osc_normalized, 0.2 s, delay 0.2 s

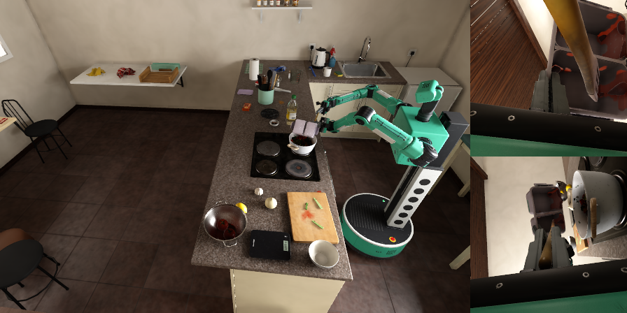R 668 -261 214, 52 85 -2, 2 -4 -100, 8. L 703 -25 260, 80 46 38, 11 50 -86, 2. Base. Camera 835 1632 1305, 21 -73 -65, -97 -25 -3

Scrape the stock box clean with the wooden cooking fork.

[0.025, 0.154, 0.069, -0.085, 0.017, -0.004, 0.99, 0.000, 0.000, 0.000, 0.000, 0.000, 0.000, 1.00, 0.000, 0.000, 0.000]
